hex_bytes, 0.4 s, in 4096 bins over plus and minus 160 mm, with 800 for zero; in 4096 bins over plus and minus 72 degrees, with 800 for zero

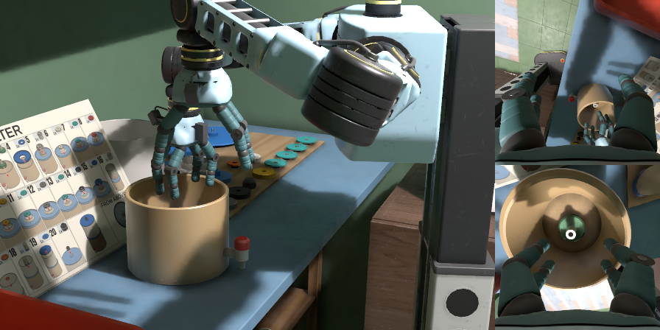R -112 481 1350, -1 100 0, 65 1 76, 76, tips 18 -47 131, 19 45 131, -19 45 131, -19 -45 131. L -63 344 1089, 0 100 1, -99 0 13, 112, tips 18 66 131, 19 -66 131, -19 -66 131, -19 66 131. Base. Camera 640, 0 31 95, 100 -1 0

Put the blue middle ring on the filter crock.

AF6B9A7937FD80489241A8008008008008008008008008008008008007FA8017FF800800800000800800800800800800800800800800800800800800800
